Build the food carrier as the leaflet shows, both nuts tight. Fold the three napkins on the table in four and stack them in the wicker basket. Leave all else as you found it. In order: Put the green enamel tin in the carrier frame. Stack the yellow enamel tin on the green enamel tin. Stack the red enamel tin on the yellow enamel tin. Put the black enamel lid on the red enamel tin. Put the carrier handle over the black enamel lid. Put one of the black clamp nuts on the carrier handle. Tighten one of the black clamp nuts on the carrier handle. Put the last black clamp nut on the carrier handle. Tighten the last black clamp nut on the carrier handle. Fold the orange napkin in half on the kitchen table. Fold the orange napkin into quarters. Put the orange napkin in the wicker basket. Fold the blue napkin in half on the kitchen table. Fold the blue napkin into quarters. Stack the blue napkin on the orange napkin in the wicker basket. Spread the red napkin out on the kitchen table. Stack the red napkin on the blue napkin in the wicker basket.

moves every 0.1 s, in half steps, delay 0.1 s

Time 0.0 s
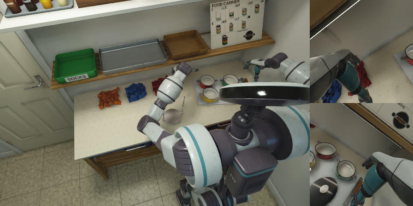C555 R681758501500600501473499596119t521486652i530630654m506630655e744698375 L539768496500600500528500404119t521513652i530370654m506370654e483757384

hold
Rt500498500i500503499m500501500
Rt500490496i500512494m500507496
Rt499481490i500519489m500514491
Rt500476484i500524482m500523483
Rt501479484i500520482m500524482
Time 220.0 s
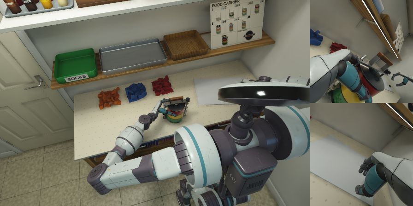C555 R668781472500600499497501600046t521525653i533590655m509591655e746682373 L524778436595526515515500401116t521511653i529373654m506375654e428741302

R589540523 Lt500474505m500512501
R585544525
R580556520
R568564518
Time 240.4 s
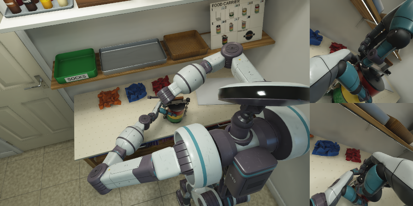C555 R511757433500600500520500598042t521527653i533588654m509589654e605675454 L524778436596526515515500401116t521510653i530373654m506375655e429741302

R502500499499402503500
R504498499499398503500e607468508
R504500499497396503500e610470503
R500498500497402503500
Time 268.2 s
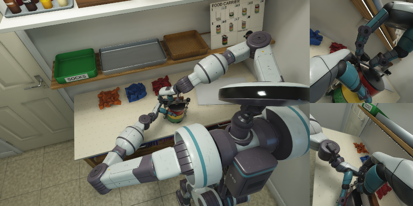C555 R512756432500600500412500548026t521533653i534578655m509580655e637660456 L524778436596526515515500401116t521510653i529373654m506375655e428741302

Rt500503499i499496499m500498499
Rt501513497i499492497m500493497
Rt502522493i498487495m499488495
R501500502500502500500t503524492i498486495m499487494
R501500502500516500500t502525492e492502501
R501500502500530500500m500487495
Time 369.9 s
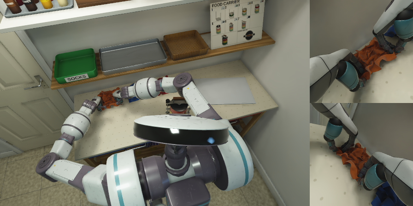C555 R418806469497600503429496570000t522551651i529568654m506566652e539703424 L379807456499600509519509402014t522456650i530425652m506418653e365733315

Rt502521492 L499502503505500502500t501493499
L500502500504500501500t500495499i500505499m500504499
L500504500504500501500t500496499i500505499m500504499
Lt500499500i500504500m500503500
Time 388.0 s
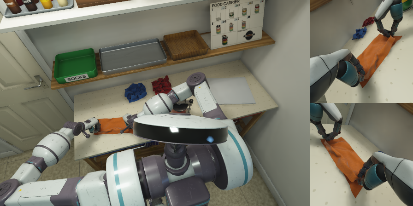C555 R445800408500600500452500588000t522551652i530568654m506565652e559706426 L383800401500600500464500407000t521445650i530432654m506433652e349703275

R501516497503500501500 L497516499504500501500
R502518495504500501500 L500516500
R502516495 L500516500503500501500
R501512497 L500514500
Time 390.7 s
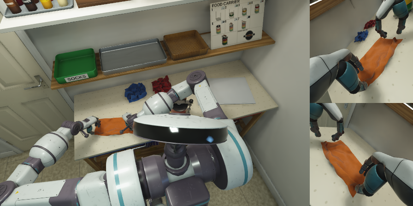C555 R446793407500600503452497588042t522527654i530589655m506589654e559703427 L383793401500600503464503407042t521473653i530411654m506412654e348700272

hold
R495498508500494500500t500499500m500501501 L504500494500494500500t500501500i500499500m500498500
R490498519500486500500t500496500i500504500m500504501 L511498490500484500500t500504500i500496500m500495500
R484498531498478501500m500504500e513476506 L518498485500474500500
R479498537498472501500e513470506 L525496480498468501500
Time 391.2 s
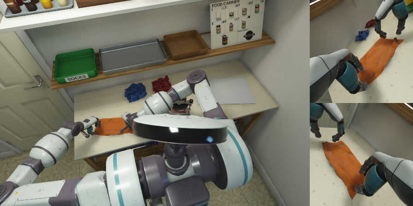C555 R445793409500600503448497585044t522526654i530590655m506590655e560702427 L383793400500600503469503405044t521474653i530410654m506410654e348699271

R476496540498470501500e511468507 L527496480498464501500
R476496539498468501500e508470505 L526496484500464500500
R475498537498468501500e506472504 L527500486499464498500
R474498535496468501500e501472504 L526498489500464500500
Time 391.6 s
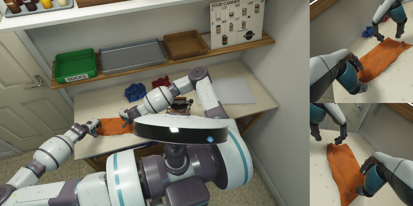C555 R440793417500600503431498572049t521523654i530593655m506593654e561695429 L389793396499600502494502400050t521477653i530407654m506407654e348698269

R475498532496468501500e495470504 L526498491498464501500
R477500530498468501500e491470503 L527500492498464501500
R476498528498468501500e484468502 L526498497500464500500e503524520
R477500523498468501500e479466501 L525500498498464501500
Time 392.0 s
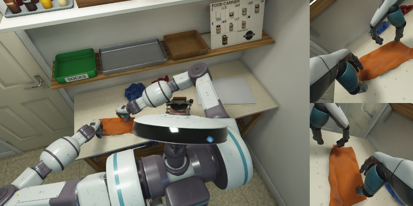C555 R435793424500600501416500554049t521523654i530593655m506593654e559689429 L394792394500600501520501402050t521477653i530407654m506407654e349702269

R477500519498470501500e472462499 L524500502497464499500
R478500516498470501500e466460500 L525502504497464499500
R476500515498468501500e465468498 L525502506498464501500
R478504514498468501500e469482496 L525504506499464503500
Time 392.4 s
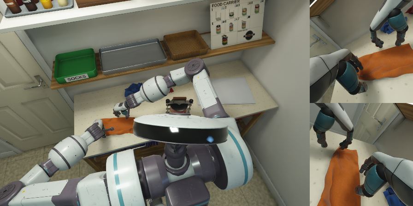C555 R430792428500600501406500533050t521523654i530593655m506593654e553681429 L399792394501600501545500411050t521477653i530407654m506407654e350709275

R477504513498468501500e469490496 L527504509499464503500
R477508513498468501500e475506496 L527508509498466501500
R476510509500468500500e489538498 L527512509498466501500
R474508511501468502500e503566497 L526510512499466503500
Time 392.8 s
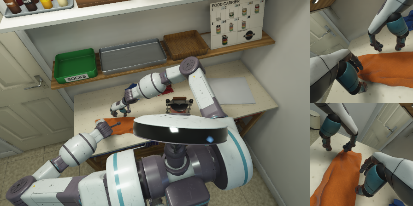C555 R425794430501600500400501509050t521523654i530593655m506593654e547679429 L405793395501600500567500426050t521477653i530407654m506407654e354721283

R477514506498468501500e504582494 L528514513498466501500
R477514506498468501500 L528516518498466501500
R475514502500466500500 L526518520498464501500
R475516501501466502500 L526518520498464501500
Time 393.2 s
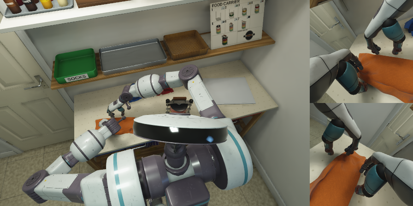C555 R419796432500600499401500486050t521523654i530593655m506593654e546694427 L410796398501600501584500445050t521477653i530407654m506407654e360733293

R478514497501472502500 L523516517498470501500
R482510498500480500500 L518512515498478501500
R491504499500488500500 L512508509499488503500
hold
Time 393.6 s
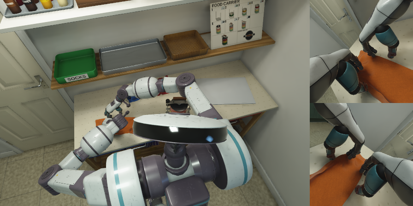C555 R415799432500600500406500466050t521523654i530593655m506593654e542706424 L414799402501600501594500465050t521477653i530407654m506407654e368744302

hold
hold
R500502500
hold
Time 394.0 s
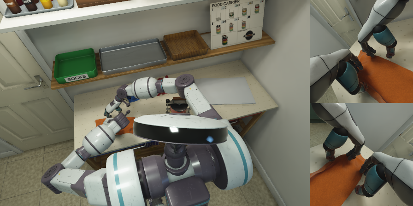C555 R415799432500600500407500464050t521523654i530593655m506593654e541706424 L415799402500600500594500467050t521477653i530407654m506407654e369745303

R499502498
R502510493498500505500 L501510502502500506500
R503524486496500512500e522530496 L503526503504500511500
R504530488496502512500 L505532502504500511500
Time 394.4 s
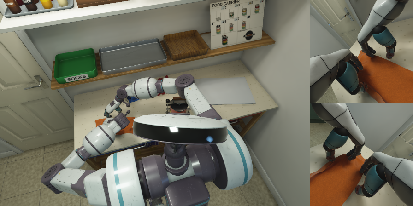C555 R414800431499600499407498464050t521523654i530593655m506593654e542708423 L415800403498600501594502467050t521477653i530407654m506407654e369745304

R501522496 L503524503
R500516500 L499516503
R497514499t500502500i500498500m500499501 L497514499t500498500i500501500m500501500
R499510498m500499501 L499508498t500497500
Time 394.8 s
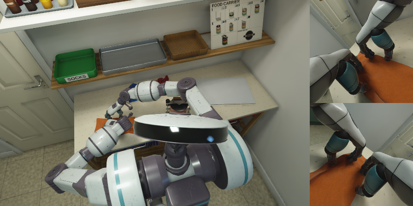C555 R415805430493600497407493465049t521523654i530593655m506592654e544713423 L415805403493600502594507467050t521477653i530407654m506407654e371748304

R500504500t500503500m500499500 Lt500493499i500503500
R501506502499500503500 L500502500501500502500t501487498i500507499m500503499
R500506500t501507499i500496499m500497499 L500504500t501480496i500512498m500506499
R500506500499500503500t501515497i500491498m500495499 L501502502501500504500t502478495i500514497m500508498
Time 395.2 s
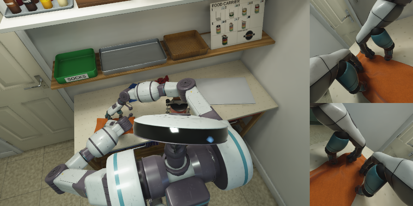C555 R415805430493600497407492465048t522524654i530591655m506592655e544714422 L415806403493600503594508467041t522471653i530410654m506408654e372748304

Rt502523495i500486497m500492498 Lt501482495i500512497m500508498
R500506500499500504500t502525494i500486497m500492498 L498500501t501490498m500507499
R500504500499500504500t501519495i500489497m500493498 L498500501501500502500t500497500i500503500e499494504
R502500499499500503500i500492498m500494499 L500500500t499501502m500503501
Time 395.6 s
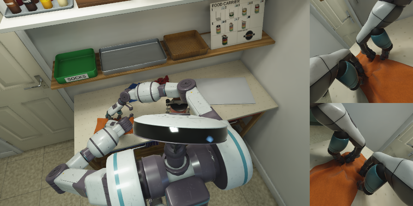C555 R414806430491600497407491465017t523544650i530578652m506584653e545715422 L415807403491600503594509467007t523449647i530425651m506417652e372749304

R500498500499500503500t500504500i500495500m500495500 L502500499501500504500m500502501
R500502500499500503500t500501501 Lt499502502i500500501m500502501
R500502500499500503500i500497500m500496500 L500502500501500502500t500502501m500502500
R500500500499500503500i500497500 L499500503501500502500i500501501m500502500
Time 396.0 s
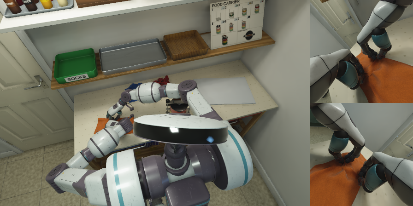C555 R415806429490599496407489465002t523552648i530572652m506578652e546717421 L415807403489599504594512467006t523450650i530426652m506420653e372748305

R500502500499500503500t499498501i500499500m500498500 L500502500501500502500t500503501i500500501
R500502500t499496502i500500501m500500501 Lt499504502i500499501
Rt499493503i500502501m500501502 Lt499505502i500498501m500500501
Rt499495502m500500501
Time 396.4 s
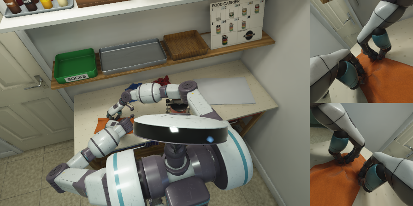C555 R415806429488599495407487465002t523551649i530571652m506575652e547718421 L415807403488599504594513467008t523452651i530425653m506422653e372748305

Rt500504499i500496499m500497500 Lt500495499i500505499m500503500
Rt501514495i500489497m500493498 Lt501486495i500511497m500507498
Rt502515494i500488496m500493498 Lt502482493i500513495m500508497
Rt502514495m500494498 Lt501485494i499511496m500507497
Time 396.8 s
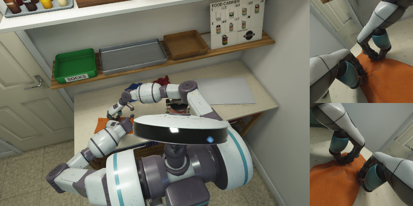C555 R415806429488599495407487465000t522551650i530570652m506574653e547718421 L415807403488599504594513467002t523449650i530429653m506425653e372748305

Ri499489496
Rt501514495m500497499
Ri499488496 Lt502485494m501503499
Rt502514495m501497500 Li500512496
Ri500487495m501497499 Lm500504499
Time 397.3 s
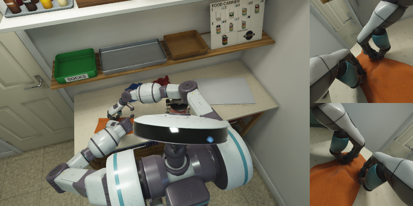C555 R415806429488599495407487465000t522553650i530570653m506569652e547718421 L415807403488599504594513467000t522448650i529429653m506429652e372748305

Rt502515494m501496499 Lt502485494m500504499
Ri499486495 Lt502484494
R500498500 L500496500i500513496
R500492500 L500492500m500504499
R500486500t502516494 L500486500t502484494i500514495
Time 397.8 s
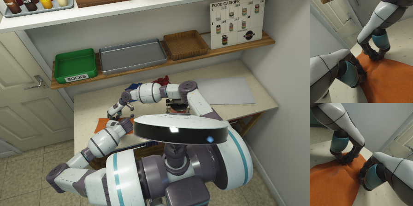C555 R415806429488599495407487465000t522553650i529570653m506568652e547718421 L415806403488599504594513467000t522447650i529429654m506430652e372748305

R500484500i500486495m500496499 L500484500t502483493m500504499
R500480500 L500480500i500514494
R500478500t502517493i500485494 L499478498
R501478502i499484494m500498499e503480508 L499478498i499515494
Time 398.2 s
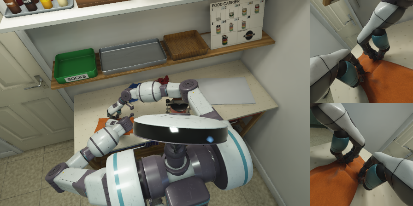C555 R414802429488599496407487465000t522554650i530570654m507564651e548716422 L415803403488599504594513467000t523447650i530429654m506433652e372748305

R500480500 L500480500
R500486500 L501486502
R500494500
Lt502483493
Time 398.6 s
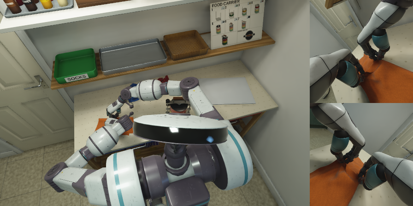C555 R415799429488599495407487465000t522554650i529570654m506563651e548712423 L415799403488599505594513467000t522447650i529429654m506433652e371747306

hold
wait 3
R500506506 L499506504
R500512513 L500512511
R500520513501500496500 L498520513499500496500e503502508
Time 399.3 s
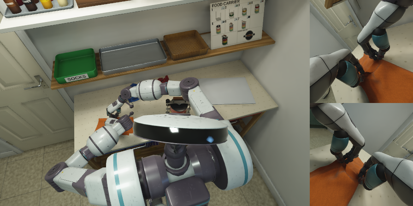C555 R415799430488599495407487465000t522554650i529570654m506563651e548713423 L415800404488599504594513467000t522447650i529428654m506433652e371747306

R498522513503500490500 L498522513497500492500e499498504
R497520510505500490500 L497520510497500491500
R497518503505500492500 L497516503497500491500
R499514498502500495500 L499514498
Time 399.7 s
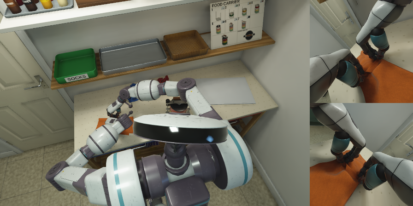C555 R414804433494600497407493465000t522554650i529570654m506563651e544713422 L415804406493600502594507467000t522447650i529428654m506433652e372747307

R500508500 L499510498i500515495
Rt501506498i500493497m500507502 Lt501494497i500507497m500495501
Rt500484502i500510500m499517503 Lt500515502i501491500m500485502
R500502500t500473503i500521501m499523503 Lt499529503i501482501m500475503
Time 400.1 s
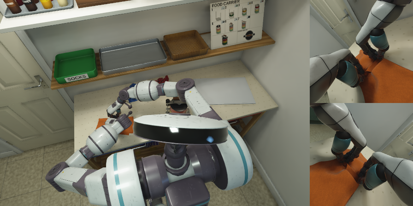C555 R414805432495600498406495465000t522554651i529570654m506564651e543713422 L415806406495600502594506467000t522447650i529429654m506433652e372747306

Rt500468503i500523501 Lt499532503i501478501
Rt500480501m500515501 Lt499520501i500485501m500487501
Rt500490500m500511501
Rt500498500i500501500m500506501 Lt500501500
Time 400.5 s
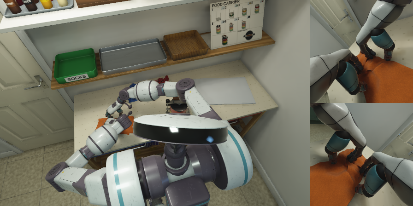C555 R414805432495600498406495465047t522524653i530593655m506589654e543713422 L415806406495600502594506467049t521477653i530407655m506408655e372747306

Rm500502500
hold
R500498500
R500492500 L500494500
R500484500 L500484500
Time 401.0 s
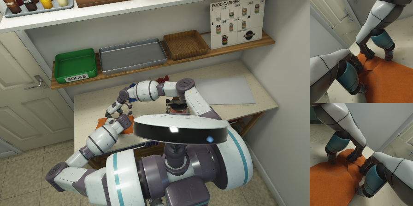C555 R414805432495600498406495465051t521522654i530593655m506593654e543713422 L415806406495600502594506467050t521477653i530407655m506407655e372747306

R500476500 L500474500
R500470500e503474509 L500470500
R500468500 L500468500
R500470500 L500470500
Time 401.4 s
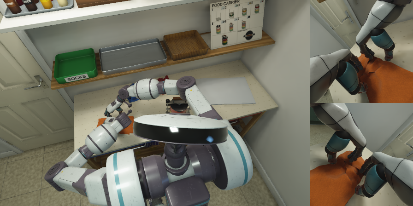C555 R414800432495600498406495465051t521522654i530593655m506593654e544710423 L415800406495600502594506467050t521477653i530407655m506407655e371746307

R500482500 L500482500
hold
hold
R500500500
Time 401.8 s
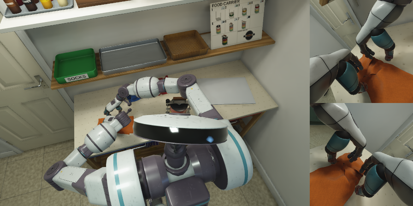C555 R415797432495600498406495465051t521522654i530593655m506593654e544707424 L415797406495600502594506467050t521477653i530407655m506407655e371745307

hold
hold
R501500502 L498506505t500501500i500499500m500499500
R500500506 L495512508t500505500i500495500m500495500
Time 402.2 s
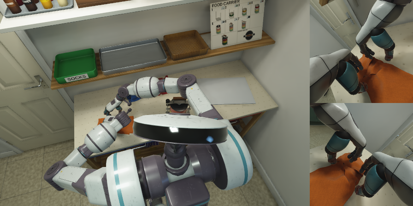C555 R415796432495600498407495465051t521522654i530593655m506593654e544707424 L415797406495600502594506467050t521477653i530407655m506407655e371746307

R499498509 L493518511499500498500t500508500i500492500m500492500
R498496511 L491524512t500510500i500490500m500490500e501500502
R498496511 L495528510e503502501
R498496513 L496530506e504504499
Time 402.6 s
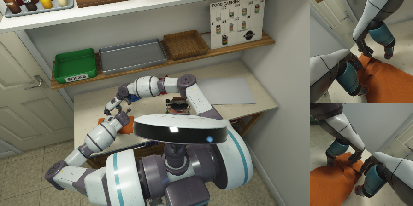C555 R414796434495600498406495465051t521522654i530593655m506593654e544707424 L413801409496600501594505467067t521485653i530398655m506398655e371746308

R498496513 L498526501
R498496513 L500518500
R498496511 L503508503t500503500i500497500m500497500
R498496513 L505502507t500501500i500499500m500499500
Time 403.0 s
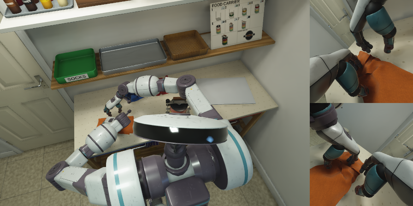C555 R414795437495600498407495465051t521522654i530593655m506593654e543708424 L413806409496600501594505467072t521488653i530396655m506396655e372747307

R498496513 L505500509500502500500t501505500i500497500m500497500
R498498513 L505502509t501501500i500499500m500499500
R498496511 L505500507500502500500t501505500i500496500m500496500
R498496511 L506500506t500502500i500499500m500499500
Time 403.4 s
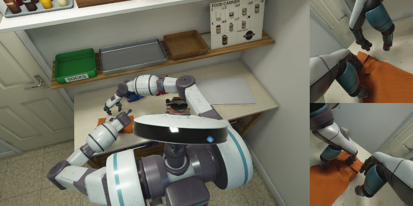C555 R414794440495600498407495465051t521522654i530593655m506593654e542708423 L414806410496600501594505466077t521491653i530393655m506393655e373748309

R499496509 L506500506502502499500t500506500i500496500m500496500
R500498506 L505500507t500502500i500499500m500499500
L505500507500502500500t500504500i500495500m500495500
L505500509t500501500i500498500m500498500
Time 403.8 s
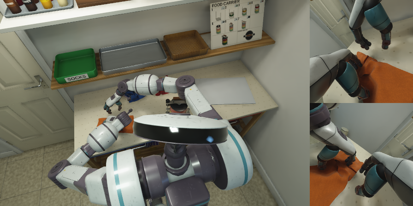C555 R413794442495600498407495465051t521522654i530593655m506593654e542708423 L415806412496600502594504465084t521495653i530390655m506390655e373748309

L505502507499502498500t500504500i500495500m500495500
L505502507t500502500i500499500m500498500
L505500507500502500500t500505500i500495500m500495500
L505500507t500502500i500498500m500499500
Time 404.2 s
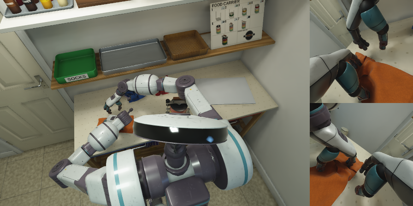C555 R413794442495600498406495465051t521522654i530593655m506593654e542708423 L416806414497600501593504464091t521498653i530386655m505386655e374749311

L505500507500502500500t501505500i500495500m500496500
L505500507500502500500t501507500i500494500m500493500
L504500505t501510500m500491500
Li500494500
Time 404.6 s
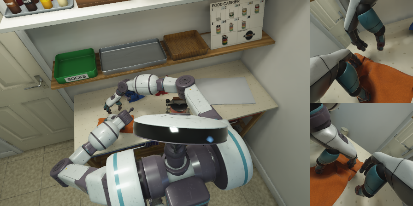C555 R413794442495600498406495465051t521522654i530593655m506593654e542708423 L417806415496600501593504463105t521505653i530379655m505380655e375749312

L500496500
L500490500
L500482500
L500478500501500502500t500499500
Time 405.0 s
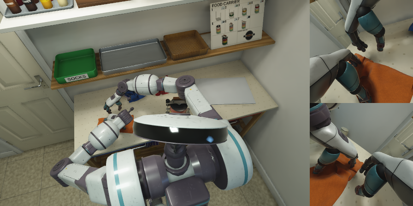C555 R413794442495600498406495465051t521522654i530593655m506593654e542708423 L417805415496600502593504462115t522510653i530375655m505375655e375749312

L500476500
L500476500e492488507
L500480500
L500486500
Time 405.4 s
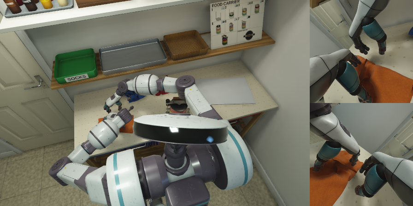C555 R413794442495600498406495465051t521522654i530593655m506593654e542708423 L417800415495600502593505463114t522509653i530375655m505375655e374747313

hold
hold
hold
L489500498501500502500t500497501i500501500m500501500
L476500494t500493501i500504500m500505500
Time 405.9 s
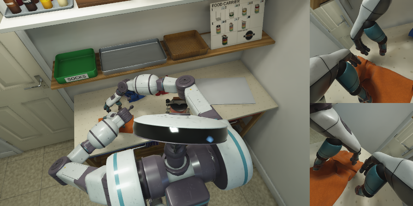C555 R413794442495600498406495465051t521522654i530593655m506593654e542708423 L417799415496600502593505462114t522509653i530375655m505375655e373747314

L464500489501500504500t500490500i500507500m500508500
R498500501 L455500487501498504500t499489500i500509500m500510500
L452500485502498506500t499491500i500510500m500511500
L450500486502498506500t499491500i500510500m500511500e475476471
